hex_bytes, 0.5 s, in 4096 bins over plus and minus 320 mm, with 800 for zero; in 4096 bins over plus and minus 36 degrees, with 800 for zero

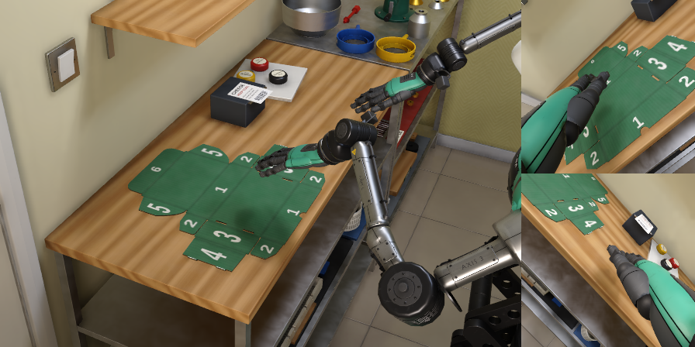R 358 948 1535, -4 100 1, -98 -4 17, 28, tips 55 104 75, 26 140 101, 4 153 102, -18 144 97, -40 120 89. L 111 917 1208, -4 100 4, 82 6 -57, 30, tips 56 -103 75, 27 -143 97, 5 -153 102, -18 -145 97, -40 -120 89. Base. Camera 1863, 1 59 81, 100 -2 0

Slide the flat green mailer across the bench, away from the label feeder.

A4CAD37BA7548275F4B308008008008008008008008008008008008008008008004CF7BF85F8B4829BA1B0B800800800800800800800800800800800800800800800800800800
